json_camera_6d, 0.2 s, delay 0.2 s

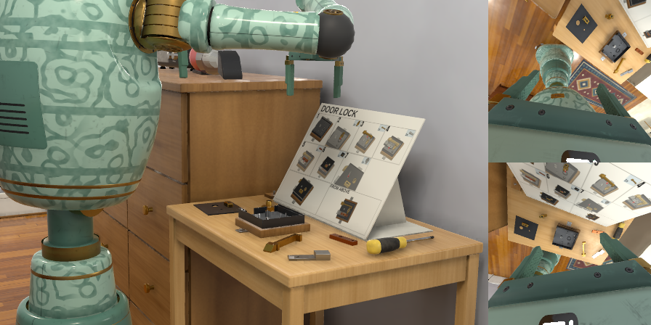R 164 -168 1642, -1 98 18, 86 9 -49, 110. L -195 -216 1736, 7 100 -1, 76 -6 -65, 110. Base. Camera 1237, 1 -98 -18
{"right": {"position": [0.164, -0.168, 1.642], "rotation": [0.503, -0.149, 0.852, 0.864, 0.094, -0.494], "gripper": 0.110}, "left": {"position": [-0.195, -0.216, 1.736], "rotation": [0.650, -0.040, 0.759, 0.756, -0.060, -0.651], "gripper": 0.110}, "base": [0.000, 0.000, 0.000]}

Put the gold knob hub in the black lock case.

{"right": {"position": [0.135, -0.111, 1.677], "rotation": [0.321, -0.161, 0.933, 0.947, 0.063, -0.315], "gripper": 0.056}, "left": {"position": [-0.195, -0.215, 1.736], "rotation": [0.650, -0.039, 0.759, 0.756, -0.060, -0.651], "gripper": 0.110}, "base": [0.000, 0.000, 0.001]}
